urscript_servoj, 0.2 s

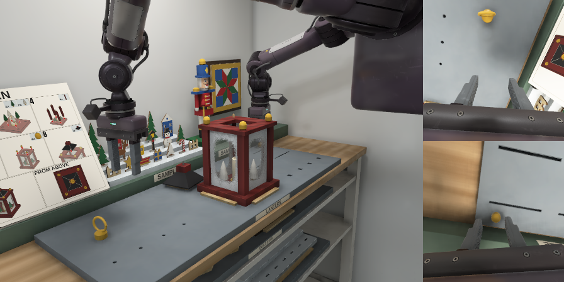R joints 88 27 -127 38 -63 28 93, 626 -379 57, 0 0 -100, -26 96 0, 38. L joints 106 36 -126 78 -66 18 52, 568 274 133, 0 0 -100, 98 19 0, 52. Torso joints 720. Base. Camera -83 719 391, 64 -73 -26, -76 -65 -3
servoj([1.5412, 0.4779, -2.2176, 0.6619, -1.0984, 0.4835, 1.6164]) # right
rq_move(167) # right
servoj([1.8510, 0.6302, -2.2050, 1.3597, -1.1555, 0.3116, 0.9122]) # left
rq_move(135) # left
set_torso([0.720])
set_base([0.000, 0.000, 0.0000])

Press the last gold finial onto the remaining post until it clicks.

servoj([1.5400, 0.4754, -2.2171, 0.6599, -1.0953, 0.4824, 1.6165]) # right
servoj([1.8506, 0.6289, -2.2052, 1.3572, -1.1559, 0.3131, 0.9111]) # left
set_base([0.000, 0.000, 0.0003])
